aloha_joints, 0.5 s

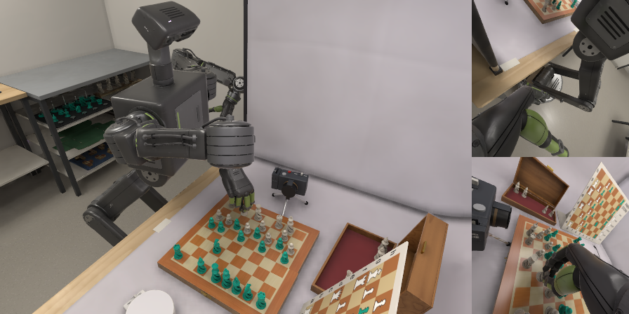R joints 106 14 -116 140 73 -99 163, 305 -98 832, 0 0 -100, 79 -61 0, 2, tips 16 38 124, 25 57 125, 7 52 124, -10 42 57, -22 41 52. L joints 85 137 -107 137 111 -98 -20, -15 347 855, -85 -20 -48, -49 63 60, 96, tips 15 12 123, 21 -106 124, 4 -106 125, -13 -107 122, -28 -104 102. Torso joints 319. Base. Camera 527 -740 1453, -30 78 -55, 94 35 -1
[1.483, 2.385, -1.864, 2.391, 1.944, -1.717, -0.344, 1.00, 0.015, 0.012, 0.123, 0.021, -0.106, 0.124, 0.004, -0.106, 0.125, -0.013, -0.107, 0.122, -0.028, -0.104, 0.102, 1.858, 0.241, -2.019, 2.439, 1.270, -1.730, 2.853, 0.02, 0.016, 0.038, 0.124, 0.025, 0.057, 0.125, 0.007, 0.052, 0.124, -0.010, 0.042, 0.057, -0.022, 0.041, 0.052, 0.319, 0.000, 0.000, 0.000]

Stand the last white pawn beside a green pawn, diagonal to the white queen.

[1.483, 2.385, -1.864, 2.391, 1.944, -1.717, -0.344, 1.00, 0.015, 0.012, 0.123, 0.021, -0.106, 0.124, 0.004, -0.106, 0.125, -0.013, -0.107, 0.122, -0.028, -0.104, 0.102, 1.799, 0.223, -2.083, 2.419, 1.188, -1.721, 2.881, 0.00, 0.018, 0.044, 0.122, 0.023, 0.051, 0.123, 0.007, 0.053, 0.124, -0.011, 0.043, 0.057, -0.021, 0.041, 0.053, 0.319, 0.000, 0.000, 0.000]
